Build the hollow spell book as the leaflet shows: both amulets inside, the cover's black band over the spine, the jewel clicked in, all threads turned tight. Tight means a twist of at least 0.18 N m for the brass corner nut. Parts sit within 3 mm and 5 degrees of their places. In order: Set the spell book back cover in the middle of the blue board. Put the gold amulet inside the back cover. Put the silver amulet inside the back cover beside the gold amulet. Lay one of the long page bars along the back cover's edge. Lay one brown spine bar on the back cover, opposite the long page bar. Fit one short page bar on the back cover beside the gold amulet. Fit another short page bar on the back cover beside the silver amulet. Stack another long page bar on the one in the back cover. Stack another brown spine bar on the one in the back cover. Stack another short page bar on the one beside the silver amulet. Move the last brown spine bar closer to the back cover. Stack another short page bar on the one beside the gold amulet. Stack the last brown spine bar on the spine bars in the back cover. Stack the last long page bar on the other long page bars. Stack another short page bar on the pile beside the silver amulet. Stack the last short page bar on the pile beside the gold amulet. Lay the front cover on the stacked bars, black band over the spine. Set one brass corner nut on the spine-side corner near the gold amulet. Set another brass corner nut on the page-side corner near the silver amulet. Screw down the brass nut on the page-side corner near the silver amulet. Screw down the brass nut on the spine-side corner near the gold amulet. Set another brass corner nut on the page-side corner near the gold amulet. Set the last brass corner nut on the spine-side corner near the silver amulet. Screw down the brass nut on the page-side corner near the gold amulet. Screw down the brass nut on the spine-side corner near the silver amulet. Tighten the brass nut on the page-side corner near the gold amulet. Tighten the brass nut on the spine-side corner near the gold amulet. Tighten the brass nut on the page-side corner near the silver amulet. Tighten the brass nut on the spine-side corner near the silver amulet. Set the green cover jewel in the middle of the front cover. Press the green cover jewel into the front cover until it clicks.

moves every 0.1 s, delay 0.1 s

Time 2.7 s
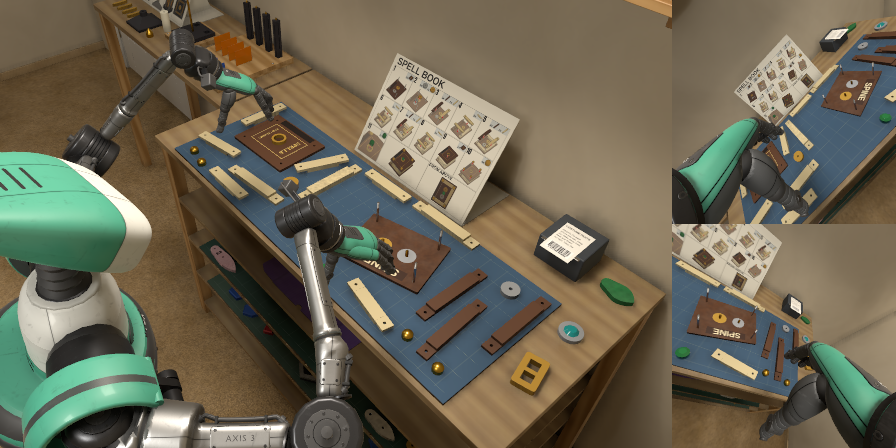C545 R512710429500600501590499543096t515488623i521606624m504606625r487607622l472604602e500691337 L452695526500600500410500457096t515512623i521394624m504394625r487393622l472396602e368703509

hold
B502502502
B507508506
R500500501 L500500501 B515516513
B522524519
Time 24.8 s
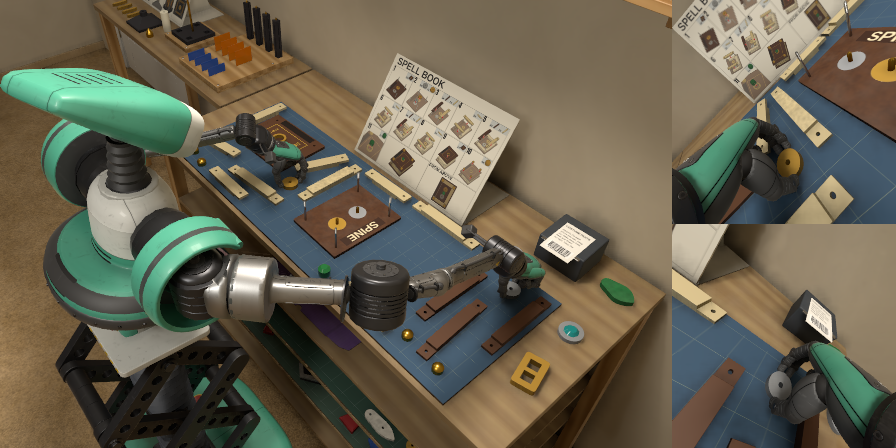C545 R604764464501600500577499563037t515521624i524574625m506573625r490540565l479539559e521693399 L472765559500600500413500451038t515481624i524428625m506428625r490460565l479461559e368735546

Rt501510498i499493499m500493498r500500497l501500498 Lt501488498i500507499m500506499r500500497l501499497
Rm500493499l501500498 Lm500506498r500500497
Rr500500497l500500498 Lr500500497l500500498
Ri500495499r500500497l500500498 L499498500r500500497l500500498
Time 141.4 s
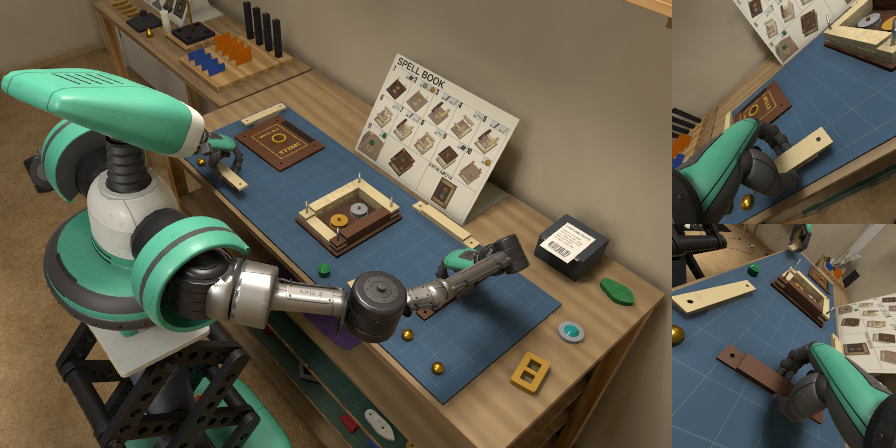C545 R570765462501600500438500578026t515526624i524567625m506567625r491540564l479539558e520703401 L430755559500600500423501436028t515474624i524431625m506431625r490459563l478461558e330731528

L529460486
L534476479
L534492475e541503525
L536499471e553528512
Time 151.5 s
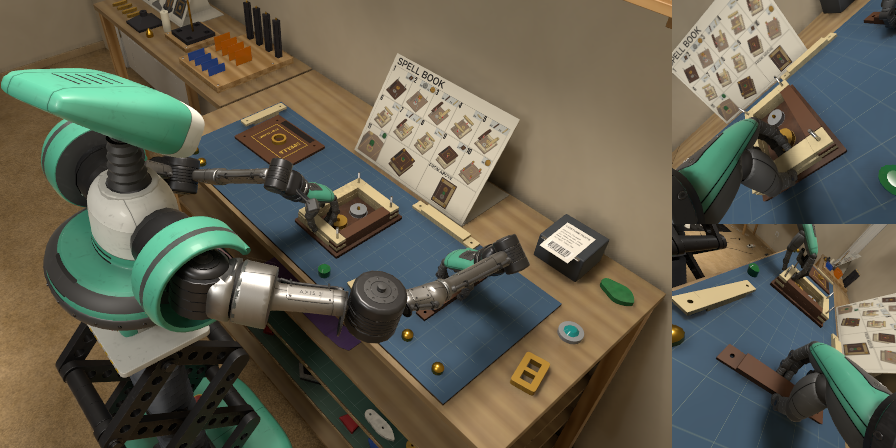C545 R570765462501600500438500578026t515526624i524567625m506567625r491540564l479539558e520703401 L495759510499600499421499438027t515474624i524432625m507433626r490459562l479461556e406741535

L500499500500500500500t500505500i500495500m500495500r500500501l500500501
Lr500500502l500500502
Li500498500
Lr500500502l500500502
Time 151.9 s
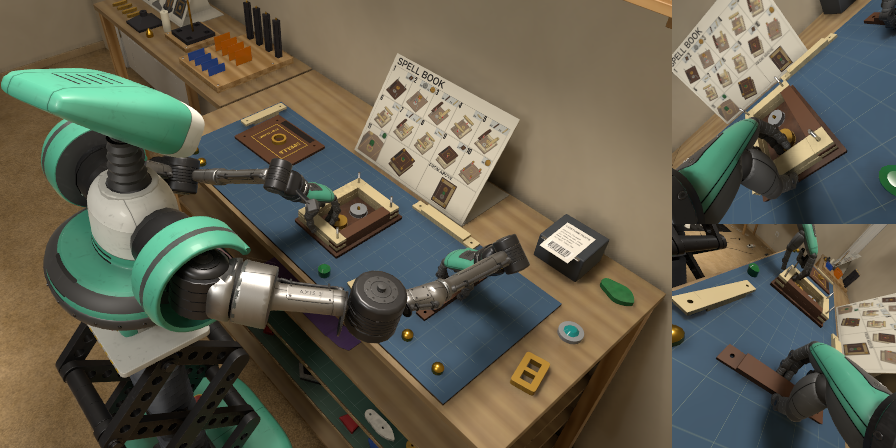C545 R570765462501600500438500578026t515526624i524567625m506567625r491540564l479539558e520703401 L495759510500600500421500438036t515478624i524427625m507428626r490460563l478461557e406741535

Lt500501500r500500502
hold
L500500500l501500501
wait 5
R500492500 L500492500
R500482500 L500482500t500499500i500501500m500501500
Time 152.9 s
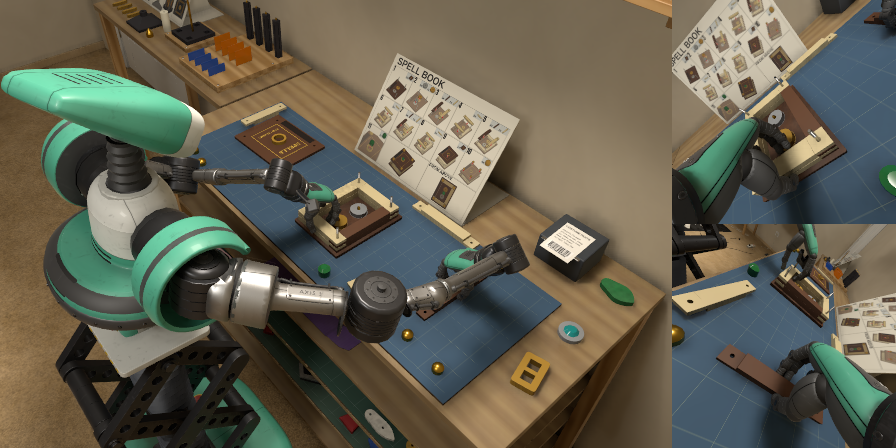C545 R570765462501600500438500578026t515526624i524567625m506567625r491540564l479539558e520703401 L495759510500600500421500438038t515480624i524427625m507427626r490460566l479461559e406741535

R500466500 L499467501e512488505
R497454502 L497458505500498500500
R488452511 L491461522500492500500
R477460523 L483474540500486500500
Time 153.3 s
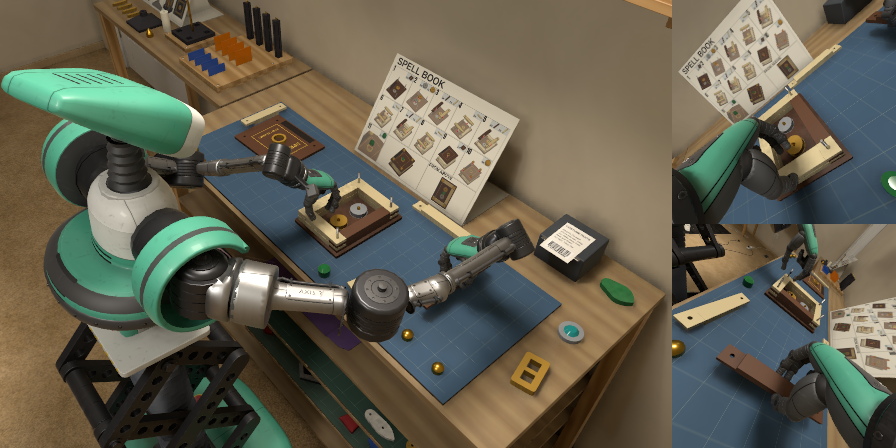C545 R571755462501600500438500578026t515526624i524567625m506567625r491540564l479539558e520698398 L495749511500600500422500438036t515479624i524427625m507428626r490460566l479461559e410737536

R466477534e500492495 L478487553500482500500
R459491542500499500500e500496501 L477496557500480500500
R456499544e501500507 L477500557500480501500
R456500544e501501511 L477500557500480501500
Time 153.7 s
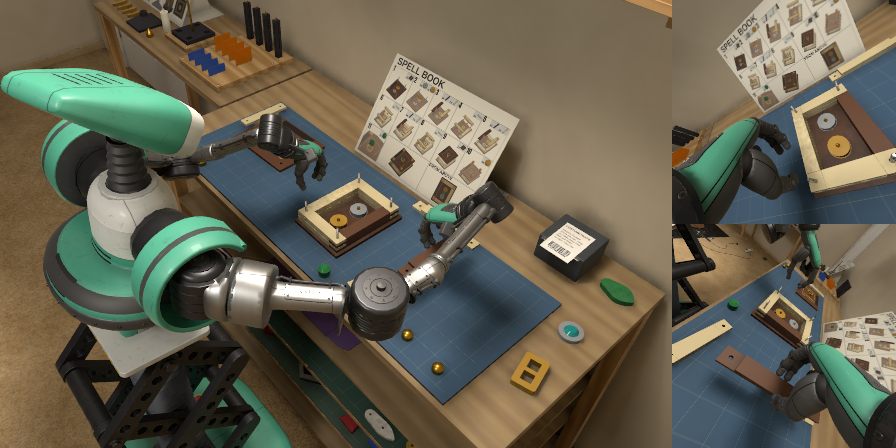C545 R557741475502600500437501578025t515527624i524567625m506567625r491540564l479539558e520695397 L486739531501600500440500420036t515479624i524428625m507428626r490460566l479461559e404734542

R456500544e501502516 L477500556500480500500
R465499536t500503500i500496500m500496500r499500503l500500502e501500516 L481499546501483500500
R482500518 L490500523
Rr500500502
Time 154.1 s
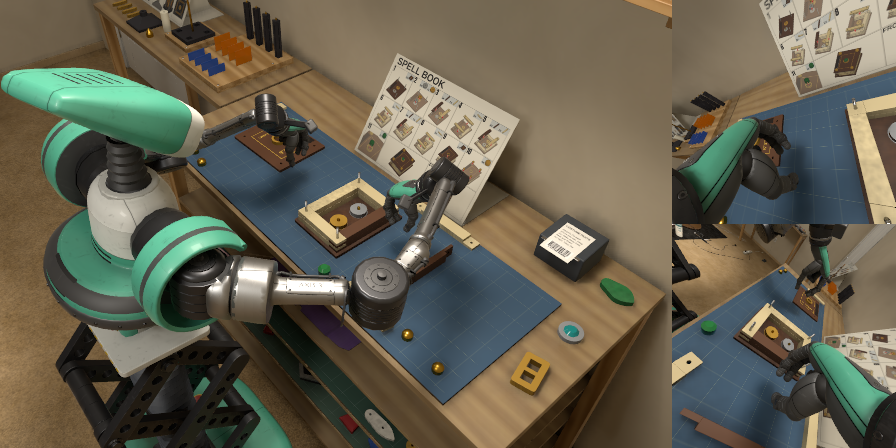C545 R541741492501600500437501578024t515528624i524566625m506566625r491540564l479539558e521695402 L478739552501600499462499407036t515479624i524428625m507428626r490460566l479461559e395733547

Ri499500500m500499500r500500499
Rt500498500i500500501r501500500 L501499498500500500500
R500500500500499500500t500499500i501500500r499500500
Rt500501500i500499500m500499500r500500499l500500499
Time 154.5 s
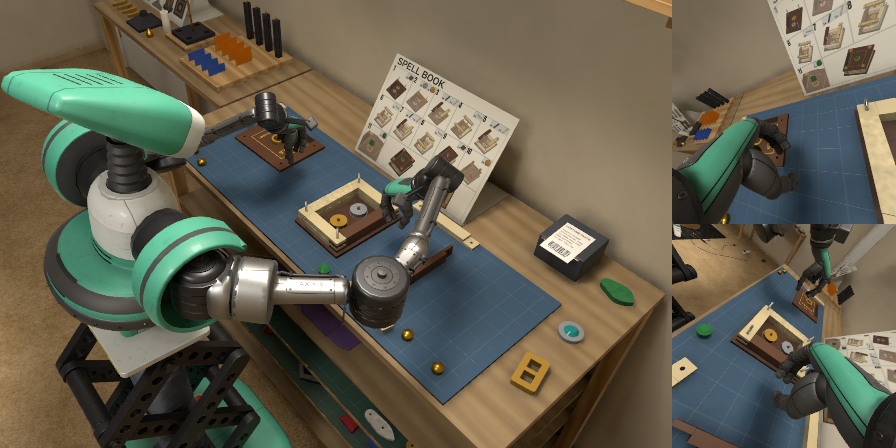C545 R539741494501600500437501578018t515530624i523563625m506563625r490540566l479539559e521695403 L477739555500600500466500406036t515479624i524428625m507428626r490460566l479461559e395733547

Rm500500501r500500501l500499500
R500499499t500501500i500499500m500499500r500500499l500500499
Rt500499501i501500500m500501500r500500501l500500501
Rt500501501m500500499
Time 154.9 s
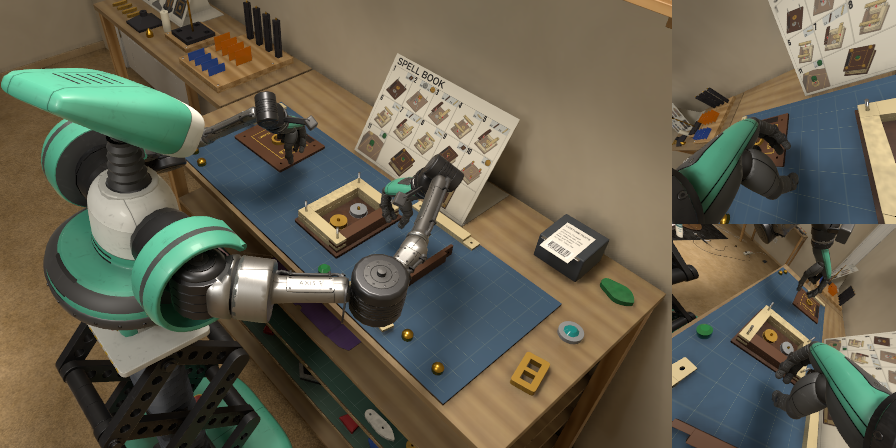C545 R539741495501600500436501577017t515531624i523562625m506562626r490540566l479539559e521695403 L477739556500600500466500406036t515479624i524428625m507428626r490460566l479461559e395733547

R500500500t500501500
Ri499500500
Rm500500501
hold
Rt500499500i500501500m500501500
R502501498t500493500i500507500m500507500 L498500504500499500500
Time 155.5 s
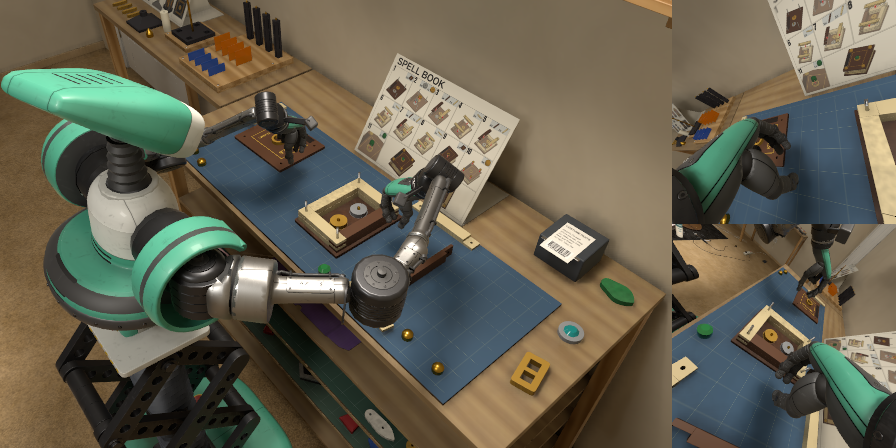C545 R539741494501600500436501577016t515531624i523562625m506562626r490540566l478539560e521695403 L477739555500600500466500406036t515479624i524428625m507428626r490460566l479461559e395733547

R505503494t500490500i500510500m500510500 L496501510500497500500
R512508487 L491503521500492500500
R520513479t500499500i500501500m500501500 L486504532500488500500
R525518473t500507500i500495500m500495500 L482505543500485500500
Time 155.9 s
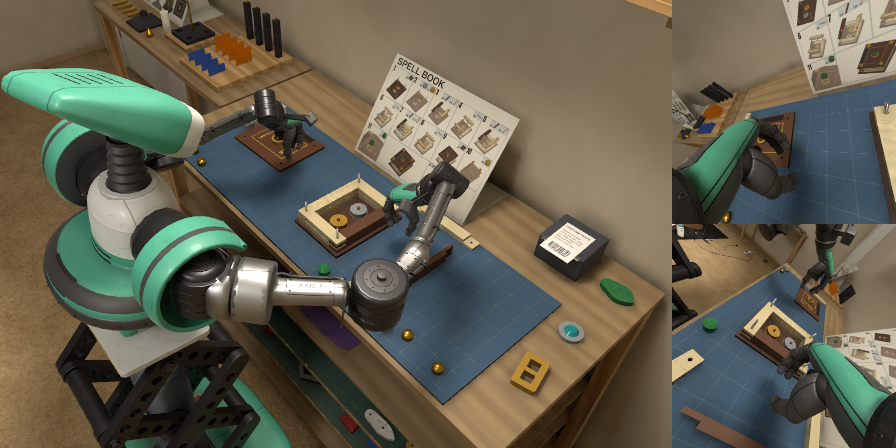C545 R543743490501600500436501577035t515522624i523572625m506572625r490540566l478539560e521696402 L474740562500600499474499404036t515479624i524428625m507428626r490460566l479461559e393733547

R527521471500500501500t500506500 L480506549500482500500
R522523476t500505500i500495500m500495500 L479507552500481500500
R514524485t500504500i500495500m500495500 L479507552501481500500e491493507
R507521492t500502500i500497500m500497500e499504499 L478507552501481500500e494491507
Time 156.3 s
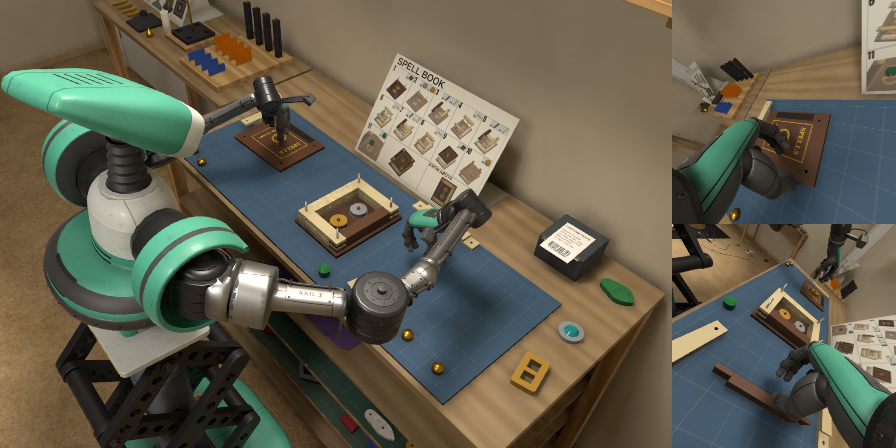C545 R553753480500600500436500577022t515529624i523565626m506566625r490540566l478539560e520700398 L466743583501600499499499400036t515479624i524428625m507428626r490460566l479461559e389731549

R503514497t500497500i500503500m500503500 L478507552501481500500
R501506499t500492500i500508500m500508500 L478506552501482500500
R499503500t500492500i500508500m500508500 L478507552500482500500
Rt500494500 L479507552500481500500
